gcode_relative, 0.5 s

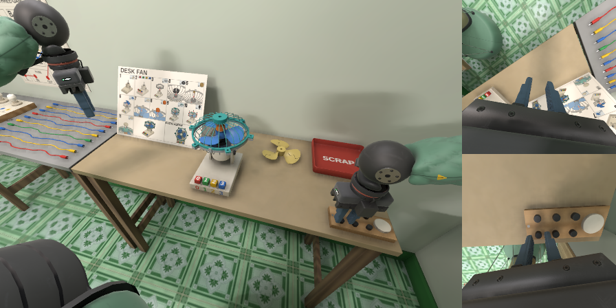R 506 -157 41, 0 -1 -100, 26 -97 1, 23. L 459 604 246, 0 0 -100, 65 76 0, 28. Camera 137 34 508, 71 27 -65, 36 -93 0

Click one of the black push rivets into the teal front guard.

T1 G91 G1 X-0.4 Y-0.3 Z-9.0
T2 G91 G1 X0.0 Y0.2 Z-0.1
